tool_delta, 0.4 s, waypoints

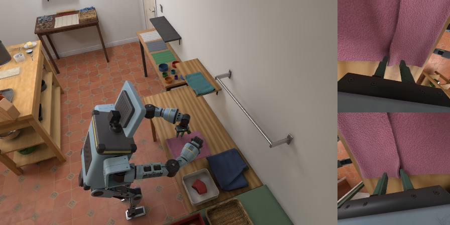R 104 1552 931, -25 96 -7, 91 26 32, 34. L 25 1551 1158, -27 96 -9, -90 -28 -33, 34. Base. Camera 2349, -3 73 68, 100 4 0

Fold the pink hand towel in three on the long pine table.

R501498482493500500524 L499502483508500500524
